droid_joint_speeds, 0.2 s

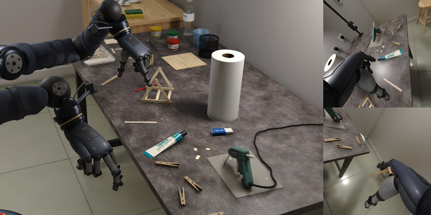R joints 108 7 -96 79 -108 79 -105, 609 54 131, 0 0 -100, 100 0 0, 96, tips 15 -12 123, 24 105 124, 6 106 125, -10 40 66, -22 39 60. L joints 10 79 30 116 82 -96 21, 419 445 180, 0 0 -100, -100 0 0, 72, tips 15 12 123, 16 -105 124, 6 -44 75, -10 -40 66, -22 -39 60. Torso joints 466. Camera 1206 -573 789, -49 73 -49, 83 56 2

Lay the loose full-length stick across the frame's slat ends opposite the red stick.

[0.00, 0.00, 0.02, -0.02, 0.03, 0.02, 0.03, 0.00, 0.000, 0.019, 0.002, 0.000, -0.028, 0.003, 0.003, -0.020, 0.000, 0.000, 0.000, 0.000, 0.000, 0.000, 0.000, -0.01, -0.06, 0.03, 0.03, -0.05, -0.01, -0.06, 0.27, 0.000, -0.019, 0.002, -0.003, 0.021, 0.001, 0.000, 0.000, 0.000, 0.000, 0.000, 0.000, 0.000, 0.000, 0.000, 0.000]
